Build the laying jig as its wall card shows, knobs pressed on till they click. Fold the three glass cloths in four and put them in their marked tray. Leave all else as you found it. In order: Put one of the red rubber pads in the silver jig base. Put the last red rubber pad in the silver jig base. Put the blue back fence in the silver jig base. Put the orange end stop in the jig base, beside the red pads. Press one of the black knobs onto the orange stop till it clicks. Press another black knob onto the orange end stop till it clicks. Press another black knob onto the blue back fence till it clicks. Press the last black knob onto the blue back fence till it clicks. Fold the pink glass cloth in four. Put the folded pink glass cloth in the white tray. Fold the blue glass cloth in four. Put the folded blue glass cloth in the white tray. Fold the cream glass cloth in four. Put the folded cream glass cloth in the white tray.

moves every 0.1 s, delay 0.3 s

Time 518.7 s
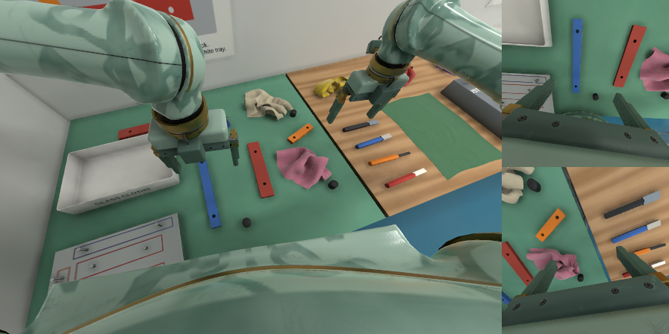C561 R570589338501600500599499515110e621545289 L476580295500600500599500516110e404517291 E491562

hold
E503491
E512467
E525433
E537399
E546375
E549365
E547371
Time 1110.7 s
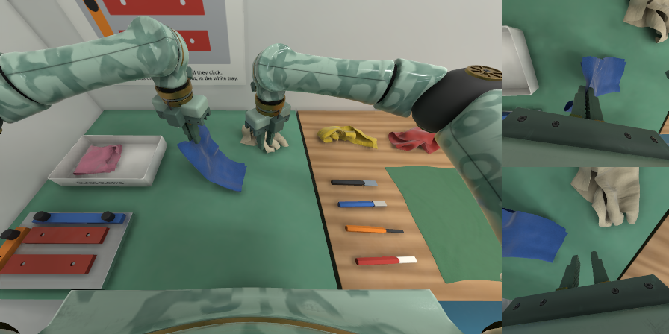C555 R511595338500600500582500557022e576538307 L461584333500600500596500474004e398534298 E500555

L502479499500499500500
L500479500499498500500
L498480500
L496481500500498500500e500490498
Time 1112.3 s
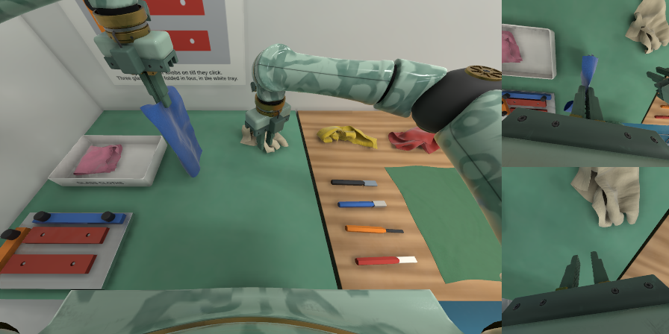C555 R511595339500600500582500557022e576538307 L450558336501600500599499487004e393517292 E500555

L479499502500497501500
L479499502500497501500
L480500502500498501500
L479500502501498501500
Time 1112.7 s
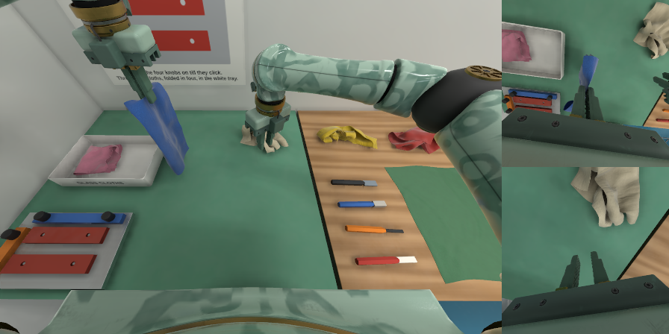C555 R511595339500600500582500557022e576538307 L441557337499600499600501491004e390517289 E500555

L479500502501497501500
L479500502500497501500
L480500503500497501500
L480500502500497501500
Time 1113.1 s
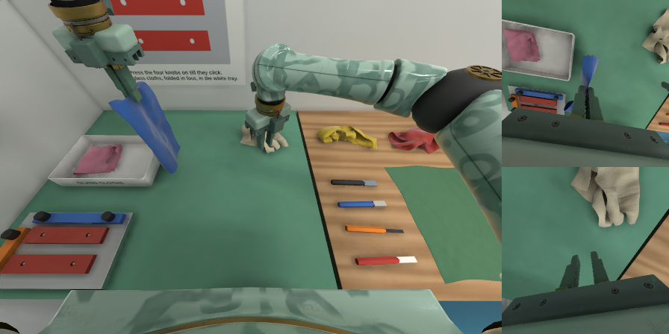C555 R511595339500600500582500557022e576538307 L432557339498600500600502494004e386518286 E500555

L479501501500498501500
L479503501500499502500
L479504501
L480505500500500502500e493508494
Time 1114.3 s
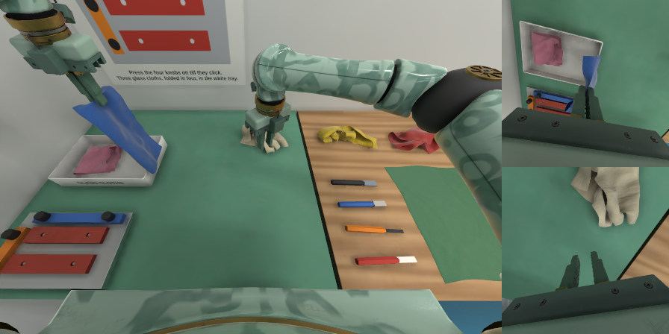C555 R511595339500600500582500557022e576538307 L409561340494600499600506499004e378523279 E500555

hold
L497501500500500501500
L493502501500500502500
L488504502500500503500
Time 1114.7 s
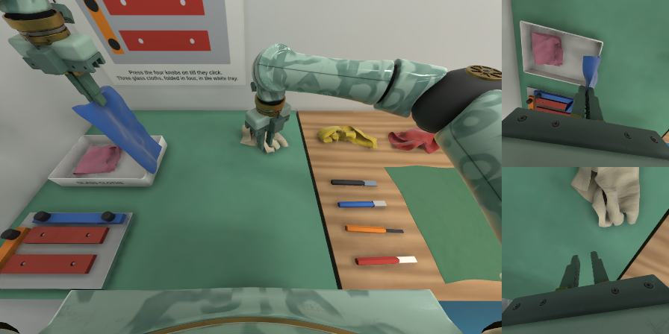C555 R511595339500600500582500557022e576538307 L409561340493600499600507499004e378523279 E500555

L485506503501500503500
L483507503501499503500
L483506503500500504500
L483506502500500504500
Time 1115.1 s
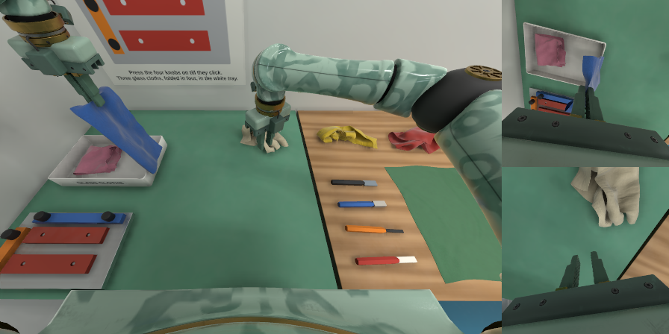C555 R511595339500600500582500557022e576538307 L407562341491600499600509499004e378523279 E500555

L484507502500500504500
L484508501500500503500
L484509501500500504500
L485509500501500504500
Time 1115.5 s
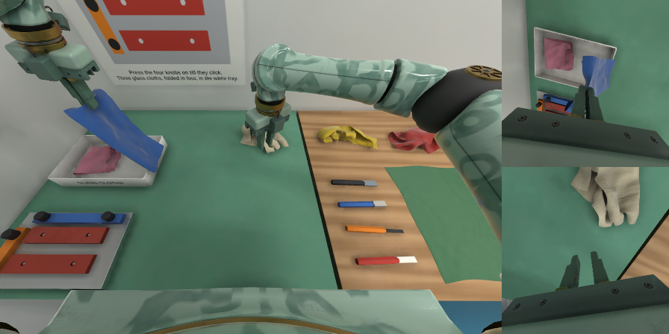C555 R511595339500600500582500557022e576538307 L400565342486599499599514499004e377525278 E500555

L486509500501500504500
L485509499500500504500
L485510499500500504500
L486511499500500504500
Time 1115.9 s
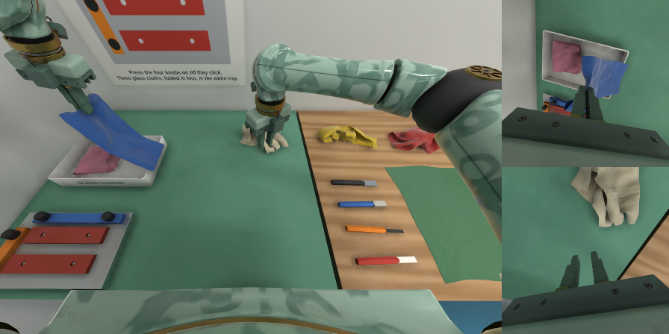C555 R511595339500600500582500557022e576538307 L393569343481598500598519499004e376528277 E500555

L487511500500500504500
L487512500500500504500
L487512499501500504500
L488513499501500504500
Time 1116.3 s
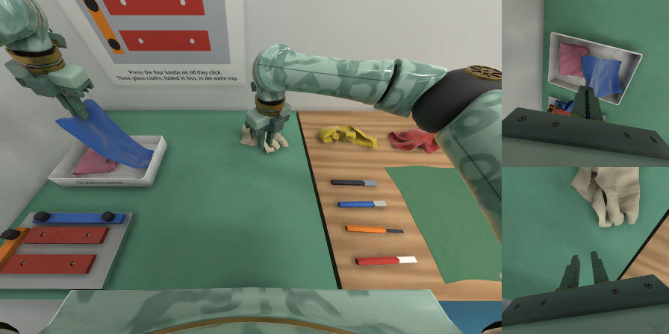C555 R511595339500600500582500557022e576538307 L387573343476597500597524499004e375530276 E500555

L489513499500500504500
L489513500500500504500
L489513500500500504500
L490513499500500504500
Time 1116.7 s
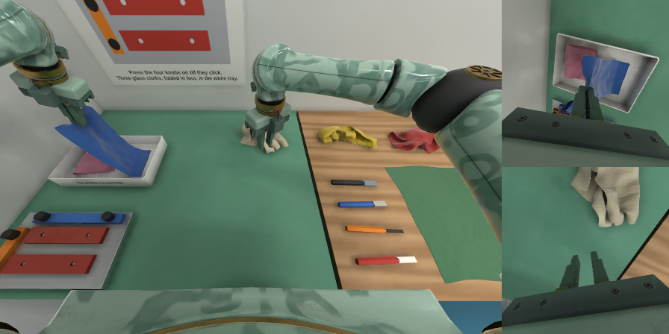C555 R511595339500600500582500557022e576538307 L381578343470595500595530500004e374533274 E500555

L490514499500500504500
L490514499501500504500
L490514499501500504500
L493511499
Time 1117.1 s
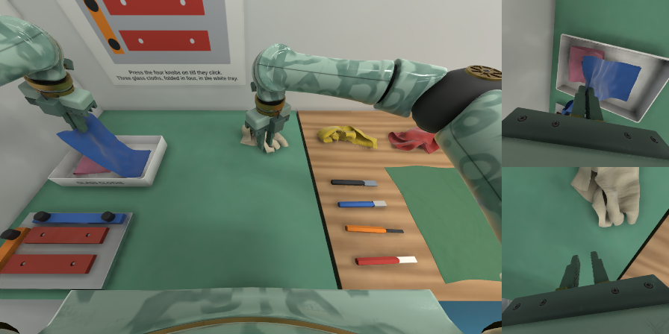C555 R511595339500600500582500557022e576538307 L377584343465594499594535499004e373536274 E500555

L495507500500500502500
L497504500
hold
hold
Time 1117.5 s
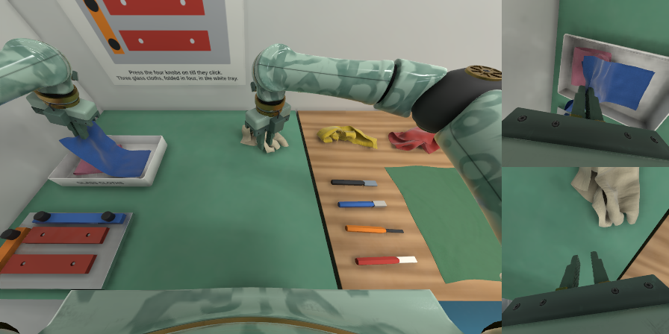C555 R511595339500600500582500557022e576538307 L373590343460592500592540500004e373538273 E500555

hold
hold
L502502499
L505505499
L508509499500500501500
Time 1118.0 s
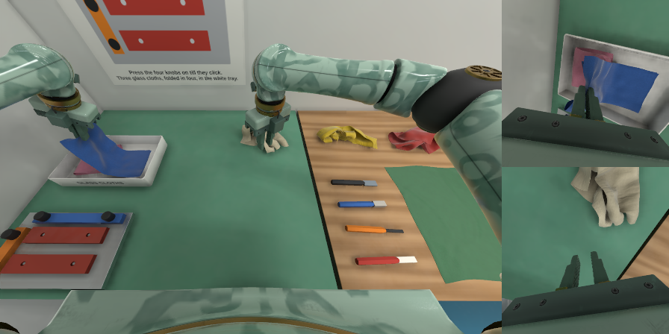C555 R511595339500600500582500557022e576538307 L372592343459591500591541499004e373539273 E500555

L509512499
L510512499500500501500
L512511499500500501500
L513510499
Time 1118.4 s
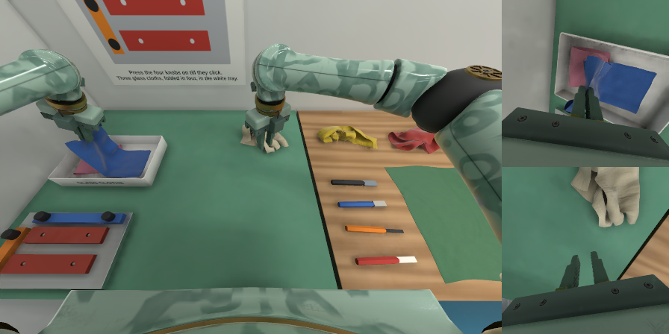C555 R511595339500600500582500557022e576538307 L374594343459591500591541499004e373540274 E500555

L514510499500500501500
L514509500
L515508500500500501500
L515509500
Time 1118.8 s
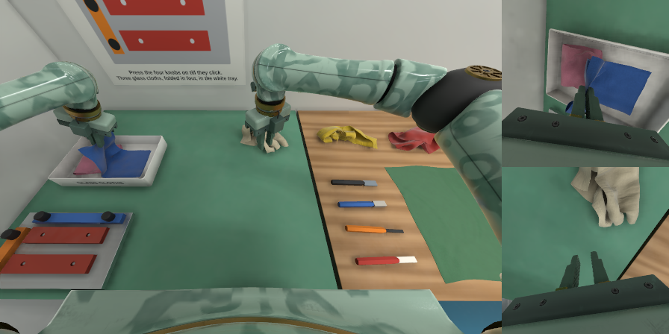C555 R511595339500600500582500557022e576538307 L379599342458591500591542499004e374541276 E500555

L514510499500500501500
L513510499
L513511499500500501500
L512511499
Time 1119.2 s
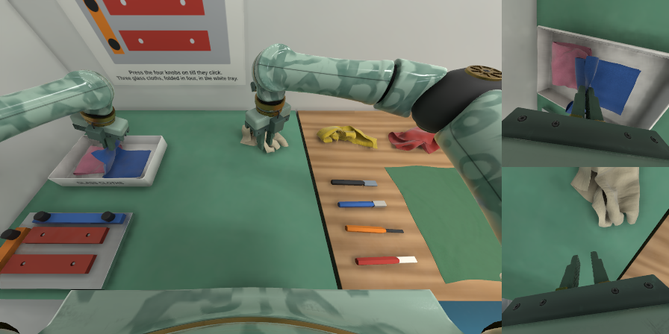C555 R511595339500600500582500557022e576538307 L385603343456590500590544500004e376543278 E500555

L512511500
L511512500500500501500
L511513499
L510513499500500501500
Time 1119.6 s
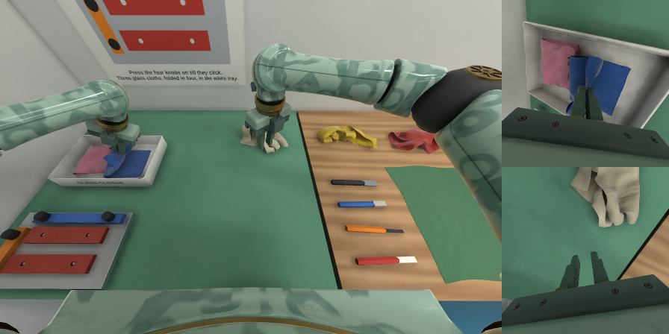C555 R511595339500600500582500557022e576538307 L390608342455589500589545499004e379545281 E500555

L509512500501500501500
L508511500
L506508499
hold
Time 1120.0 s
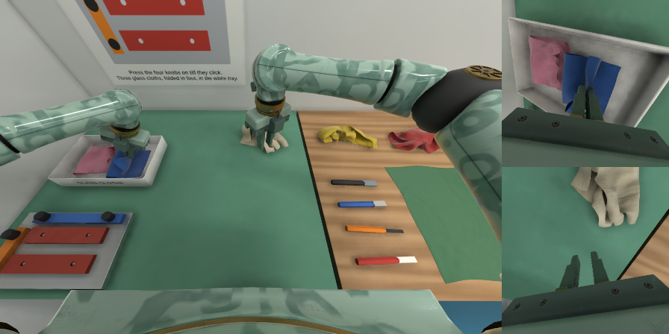C555 R511595339500600500582500557022e576538307 L395614342454589500589546500004e381547283 E500555

L501501499
hold
hold
L500499500500500501500
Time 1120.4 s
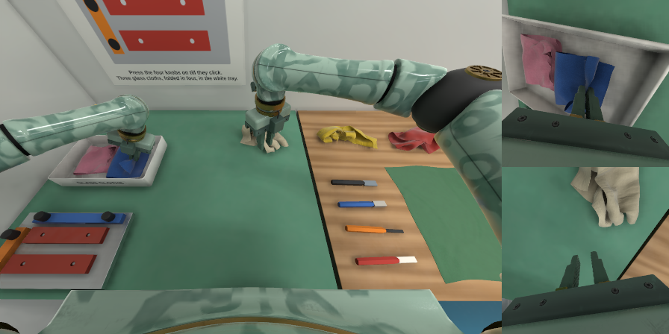C555 R511595339500600500582500557022e576538307 L397617342454589500589546500004e383549284 E500555

hold
hold
L501498499500500498524
L501498499500500497500
L502497500500500497500
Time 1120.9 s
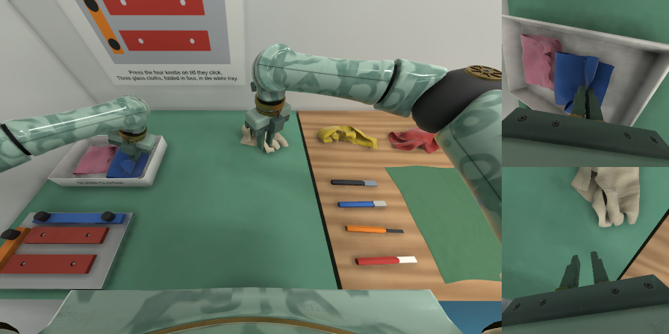C555 R511595339500600500582500557022e576538307 L397617342453588500588547500004e383549284 E500555

L502498500500500497500
L501498500
L500499499500500499500
hold
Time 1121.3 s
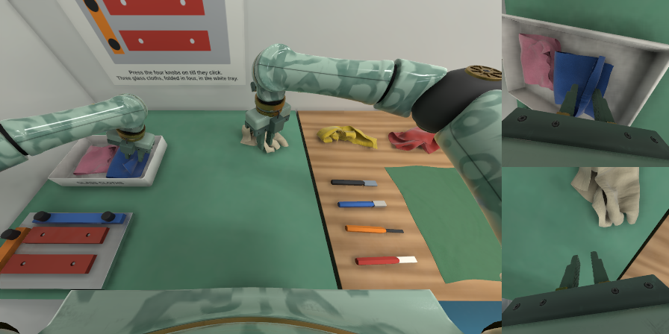C555 R511595339500600500582500557022e576538307 L397616342456590500590544500028e382549284 E500555

hold
hold
L501500498500500497500
L502501497500500495500
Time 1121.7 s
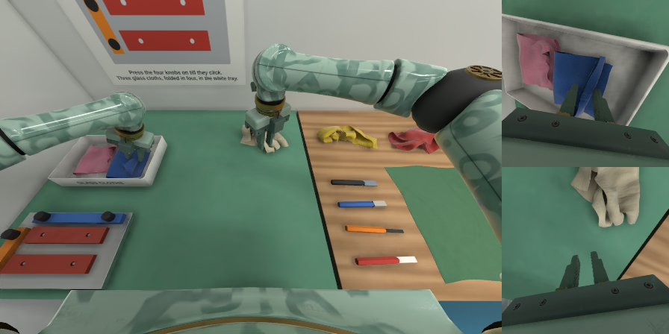C555 R511595339500600500582500557022e576538307 L398616342458591500591542500028e382549283 E500555

L502503496500500492500
L503503495500500489500
L504503494500500488500
L506503494500500488500
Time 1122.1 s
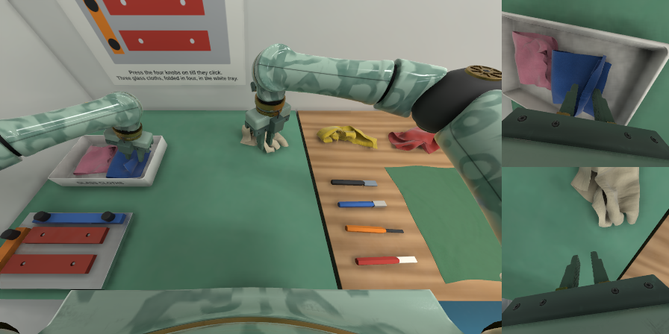C555 R511595339500600500582500557022e576538307 L398617342462593500593538500028e381549282 E500555

L508503495500500489500
L510502496500500489500
L512501496500500489500
L513501496500500490500
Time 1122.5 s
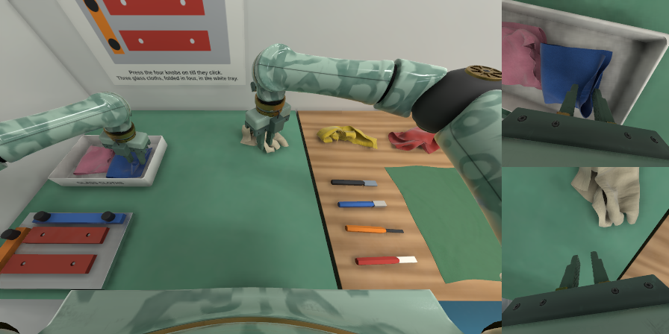C555 R511595339500600500582500557022e576538307 L400618340478598500598522500028e378549278 E500555

L511501497500500492500
L508501498500500494500
L505500499
hold
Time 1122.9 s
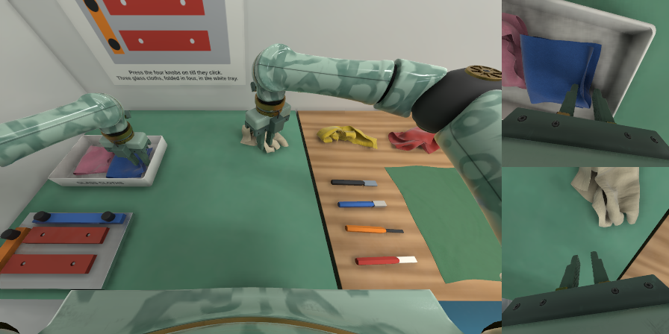C555 R511595339500600500582500557022e576538307 L405619338493600500600507499028e376550276 E500555

hold
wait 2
L502500501500500499484
L504500503500500498500
L506501504500500498500
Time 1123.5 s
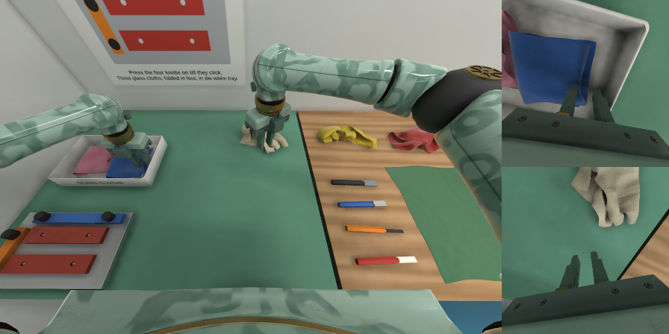C555 R511595339500600500582500557022e576538307 L407619338497600500600503500028e375550275 E500555

L505501504500500498500
L503500503
hold
hold
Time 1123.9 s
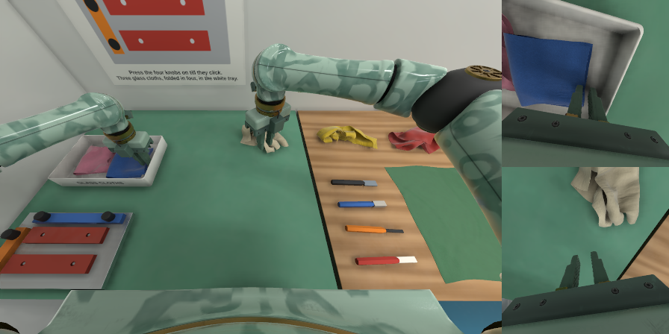C555 R511595339500600500582500557022e576538307 L408620339499600499600501499012e376551276 E500555

hold
L500500503
L500500508
L500499514
L500499518
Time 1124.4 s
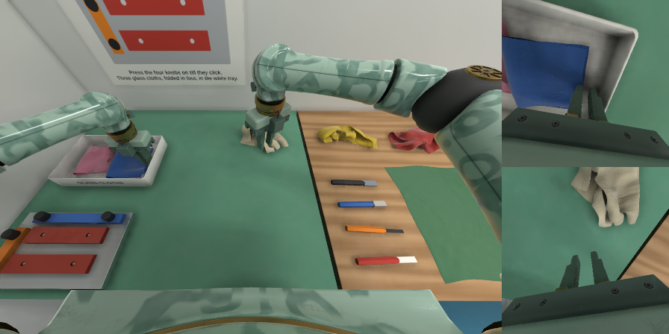C555 R511595339500600500582500557022e576538307 L409620340500600499600500499012e377551277 E500555

L500498519
L499497518
L498492513501500500500
L498487508
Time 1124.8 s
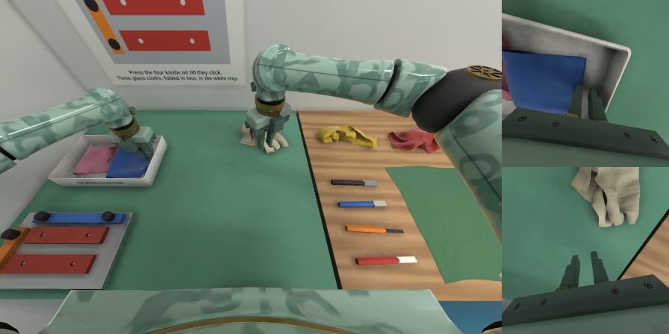C555 R511595339500600500582500557022e576538307 L409620345500600499600500499012e380552280 E500555

L498482505
L498481503
L498480501
L499480499
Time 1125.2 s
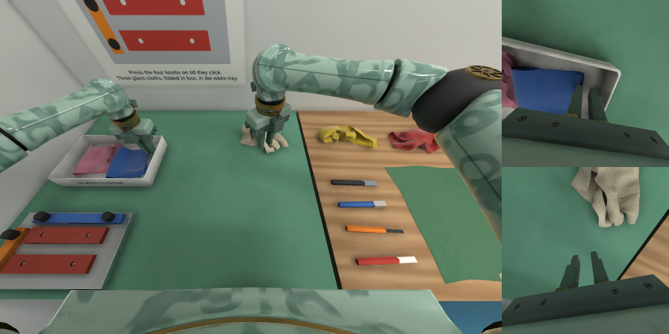C555 R511595339500600500582500557022e576538307 L408617351500600500600500500012e383551284 E500555

L501479498
L503480496
L503480496
L504480496
